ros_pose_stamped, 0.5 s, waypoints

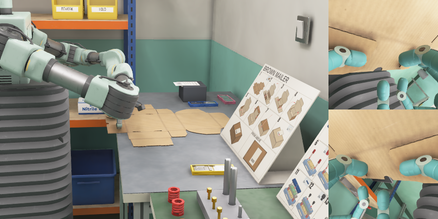R 404 72 781, 2 57 -82, -88 -38 -29, 45, tips 0 -30 133, 27 16 133, -26 15 133. L 408 140 781, -2 -57 -82, 85 -45 29, 45, tips 0 30 133, 27 -16 133, -26 -15 132. Base. Camera 214 -1596 1288, 21 94 -27, 98 -21 2
right_pose: {position: {x: 0.4038, y: 0.0724, z: 0.7809}, orientation: {x: -0.817, y: 0.493, z: 0.143, w: 0.262}}
right_gripper: {position: 0.0450}
right_thumb: {thumb_x: 0.0000, thumb_y: -0.0301, thumb_z: 0.1328}
right_index: {index_x: 0.0272, index_y: 0.0155, index_z: 0.1327}
right_middle: {middle_x: -0.0260, middle_y: 0.0153, middle_z: 0.1326}
left_pose: {position: {x: 0.4081, y: 0.1404, z: 0.7807}, orientation: {x: 0.837, y: 0.460, z: -0.152, w: 0.255}}
left_gripper: {position: 0.0454}
left_thumb: {thumb_x: 0.0000, thumb_y: 0.0302, thumb_z: 0.1329}
left_index: {index_x: 0.0271, index_y: -0.0164, index_z: 0.1327}
left_middle: {middle_x: -0.0262, middle_y: -0.0151, middle_z: 0.1325}
base: {forward: 0.0000, left: 0.0000, turn_left: 0.000}

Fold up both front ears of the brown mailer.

right_pose: {position: {x: 0.4185, y: 0.0025, z: 0.8405}, orientation: {x: -0.836, y: 0.506, z: 0.103, w: 0.188}}
right_gripper: {position: 0.0446}
right_thumb: {thumb_x: 0.0000, thumb_y: -0.0308, thumb_z: 0.1330}
right_index: {index_x: 0.0267, index_y: 0.0159, index_z: 0.1326}
right_middle: {middle_x: -0.0256, middle_y: 0.0151, middle_z: 0.1327}
left_pose: {position: {x: 0.4278, y: 0.2085, z: 0.8408}, orientation: {x: 0.856, y: 0.471, z: -0.110, w: 0.183}}
left_gripper: {position: 0.0452}
left_thumb: {thumb_x: 0.0000, thumb_y: 0.0304, thumb_z: 0.1330}
left_index: {index_x: 0.0261, index_y: -0.0156, index_z: 0.1328}
left_middle: {middle_x: -0.0256, middle_y: -0.0153, middle_z: 0.1326}
base: {forward: -0.0001, left: -0.0001, turn_left: 0.000}
